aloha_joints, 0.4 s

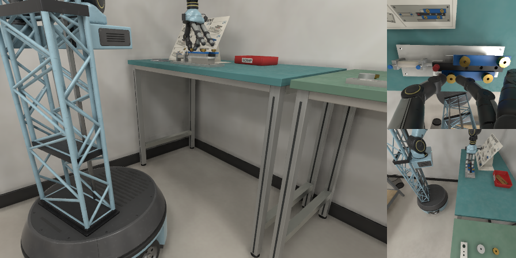R joints -35 39 -63 120 47 50 54, 589 -141 949, 1 0 -100, -35 -94 0, 20, tips 0 -24 177, 30 123 159, 0 19 180, -30 126 156. Torso joints 481. Base. Camera -510 -825 951, 80 49 -35, 53 -85 1
[-0.603, 0.682, -1.104, 2.096, 0.823, 0.874, 0.940, 0.13, 0.000, -0.024, 0.177, 0.030, 0.123, 0.159, 0.000, 0.019, 0.180, -0.030, 0.126, 0.156, 0.481, 0.000, 0.000, 0.000]

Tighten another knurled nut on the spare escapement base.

[-0.683, 0.811, -1.250, 2.097, 0.964, 0.988, 1.607, 0.03, 0.000, -0.020, 0.176, 0.030, 0.126, 0.155, 0.000, 0.005, 0.174, -0.030, 0.126, 0.156, 0.481, 0.000, 0.000, 0.000]
